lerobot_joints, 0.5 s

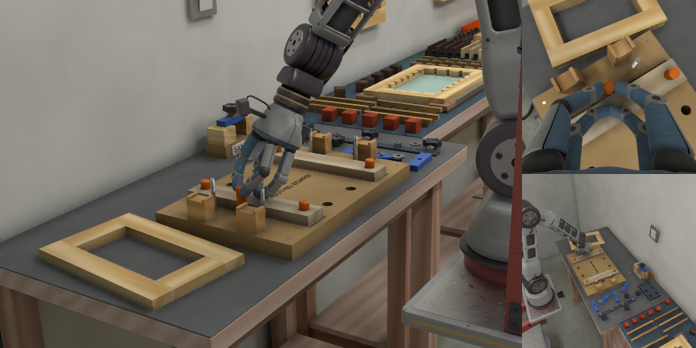R joints -13 5 138 55 27 -5, 701 181 42, 25 43 -87, 87 -50 0, 10, tips 18 -12 146, 18 14 146, -18 4 142, -18 -5 142. Torso joints 324. Base. Camera -60 1215 531, 55 -77 -34, -82 -57 -5
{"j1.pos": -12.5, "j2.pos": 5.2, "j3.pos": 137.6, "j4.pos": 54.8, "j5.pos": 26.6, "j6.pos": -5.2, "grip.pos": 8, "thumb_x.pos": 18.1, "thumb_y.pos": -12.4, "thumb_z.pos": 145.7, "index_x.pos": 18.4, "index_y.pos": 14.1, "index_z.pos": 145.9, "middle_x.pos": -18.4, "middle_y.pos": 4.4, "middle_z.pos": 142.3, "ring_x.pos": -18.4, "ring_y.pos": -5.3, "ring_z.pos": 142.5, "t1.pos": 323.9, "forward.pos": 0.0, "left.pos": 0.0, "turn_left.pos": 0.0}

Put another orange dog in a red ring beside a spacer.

{"j1.pos": -12.5, "j2.pos": 5.4, "j3.pos": 137.6, "j4.pos": 55.1, "j5.pos": 26.5, "j6.pos": -5.6, "grip.pos": 10, "thumb_x.pos": 18.6, "thumb_y.pos": -13.0, "thumb_z.pos": 145.8, "index_x.pos": 18.4, "index_y.pos": 15.2, "index_z.pos": 146.0, "middle_x.pos": -18.4, "middle_y.pos": 5.5, "middle_z.pos": 142.5, "ring_x.pos": -18.4, "ring_y.pos": -6.5, "ring_z.pos": 142.6, "t1.pos": 323.9, "forward.pos": 0.1, "left.pos": 0.0, "turn_left.pos": 0.0}
